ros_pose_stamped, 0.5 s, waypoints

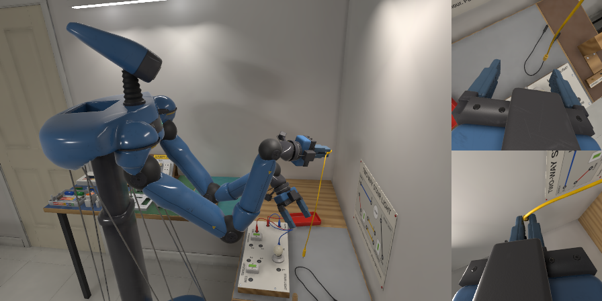R 694 -130 509, 92 33 -22, -25 6 -97, 10. L 624 -104 213, 40 -50 -77, -79 -62 -1, 89. Base. Camera 332 -1032 888, 2 93 -36, 100 -4 -6
right_pose: {position: {x: 0.6938, y: -0.1304, z: 0.5090}, orientation: {x: -0.604, y: 0.493, z: -0.322, w: 0.537}}
right_gripper: {position: 0.0101}
left_pose: {position: {x: 0.6244, y: -0.1039, z: 0.2131}, orientation: {x: 0.845, y: -0.412, z: 0.308, w: 0.144}}
left_gripper: {position: 0.0891}
base: {forward: 0.0000, left: 0.0000, turn_left: 0.000}

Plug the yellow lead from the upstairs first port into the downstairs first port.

right_pose: {position: {x: 0.6782, y: -0.1216, z: 0.5586}, orientation: {x: -0.631, y: 0.423, z: -0.375, w: 0.531}}
right_gripper: {position: 0.0000}
left_pose: {position: {x: 0.6253, y: -0.1118, z: 0.2126}, orientation: {x: 0.846, y: -0.411, z: 0.305, w: 0.147}}
base: {forward: 0.0001, left: 0.0000, turn_left: 0.000}
